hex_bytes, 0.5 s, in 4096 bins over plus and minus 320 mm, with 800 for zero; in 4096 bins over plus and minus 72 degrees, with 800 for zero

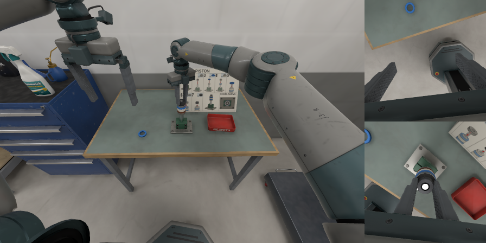R -4 424 575, 0 100 0, 85 0 52, 32. L -218 242 340, 0 100 0, 99 0 -14, 128. Base. Head 8 45. Camera 1418, 0 71 70, 100 0 0

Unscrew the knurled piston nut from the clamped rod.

8037FB80080180294DA77800800800800800800000800800800800800
